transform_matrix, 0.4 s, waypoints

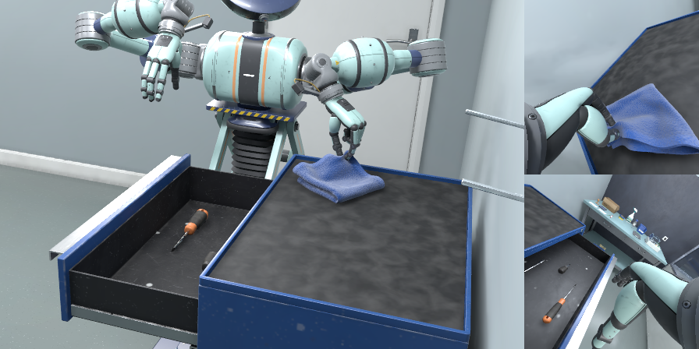R 516 -89 342, 0 0 -100, 100 0 0, 96, tips 15 -12 123, 21 106 124, 4 106 125, -13 107 122. L 467 358 229, 0 2 -100, -39 -92 -2, 0, tips 16 -37 123, 16 -58 124, 7 -45 62, -10 -43 56. Camera 1979 574 779, -89 -25 -38, -29 96 6
right matrix: 0.001 1.000 0.000 0.516 1.000 -0.001 -0.002 -0.089 -0.002 0.000 -1.000 0.342; gripper: 0.096; thumb: 0.015 -0.012 0.123; index: 0.021 0.106 0.124; middle: 0.004 0.106 0.125; ring: -0.013 0.107 0.122
left matrix: 0.922 -0.388 0.000 0.467 -0.388 -0.921 0.023 0.358 -0.009 -0.021 -1.000 0.229; gripper: 0.000; thumb: 0.016 -0.037 0.123; index: 0.016 -0.058 0.124; middle: 0.007 -0.045 0.062; ring: -0.010 -0.043 0.056

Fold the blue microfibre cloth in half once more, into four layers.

right matrix: 0.001 1.000 0.000 0.517 1.000 -0.001 -0.002 -0.089 -0.002 0.000 -1.000 0.341
left matrix: 0.922 -0.388 0.001 0.470 -0.387 -0.922 0.025 0.392 -0.009 -0.023 -1.000 0.240; thumb: 0.016 -0.046 0.120; index: 0.017 -0.049 0.121; middle: 0.007 -0.045 0.063
